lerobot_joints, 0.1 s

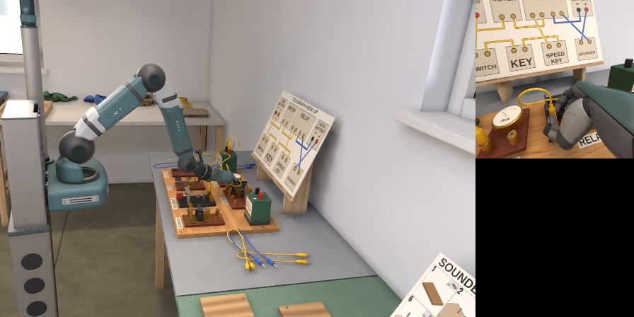R joints -3 41 122 -43 59, 650 69 65, 51 54 -66, 76 -64 6, 1, tips 19 35 106, 19 58 108, 7 45 63. Torso joints 649. Base. Camera 0 -1443 755, 39 86 -33, 92 -39 7
{"j1.pos": -3.2, "j2.pos": 41.1, "j3.pos": 121.6, "j4.pos": -43.1, "j5.pos": 59.0, "grip.pos": 1, "thumb_x.pos": 19.2, "thumb_y.pos": 35.0, "thumb_z.pos": 105.9, "index_x.pos": 19.1, "index_y.pos": 57.8, "index_z.pos": 108.1, "middle_x.pos": 6.6, "middle_y.pos": 44.8, "middle_z.pos": 62.6, "t1.pos": 649.1, "forward.pos": 0.0, "left.pos": 0.0, "turn_left.pos": 0.0}

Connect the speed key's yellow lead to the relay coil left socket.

{"j1.pos": -3.2, "j2.pos": 42.1, "j3.pos": 121.1, "j4.pos": -43.6, "j5.pos": 59.0, "grip.pos": 0, "thumb_x.pos": 20.3, "thumb_y.pos": 51.5, "thumb_z.pos": 95.9, "index_x.pos": 21.6, "index_y.pos": 43.1, "index_z.pos": 99.2, "middle_x.pos": 6.6, "middle_y.pos": 45.4, "middle_z.pos": 62.2, "t1.pos": 648.9, "forward.pos": 0.1, "left.pos": 0.0, "turn_left.pos": 0.0}
